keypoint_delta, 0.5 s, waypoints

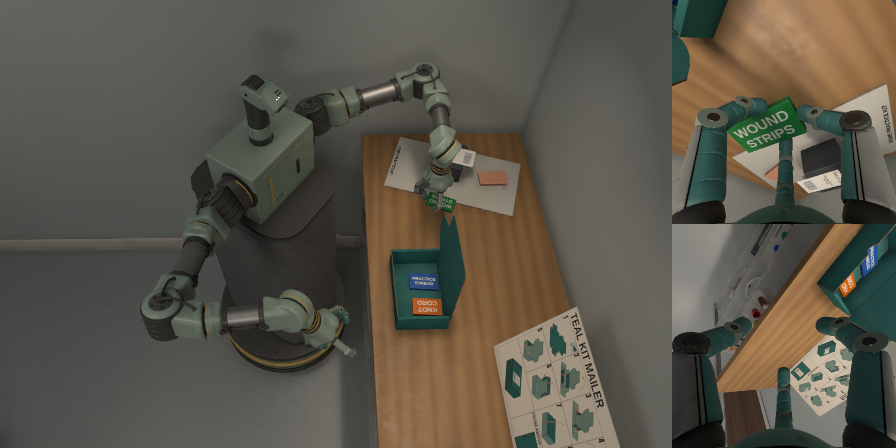R 10 1294 537, 46 88 9, 87 -47 16, 81, tips 0 -49 146, 42 24 147, -42 24 147. L 314 1368 1046, 1 100 0, -94 1 34, 43, tips 0 25 144, 29 -13 146, -28 -13 145. Base. Camera 2356, 0 82 57, 100 0 0

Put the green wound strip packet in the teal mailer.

R500500500496503498503499500t500499500i500500500m500501499 L423502390509500487486501514t500495498i478506492m520504493 B500500500
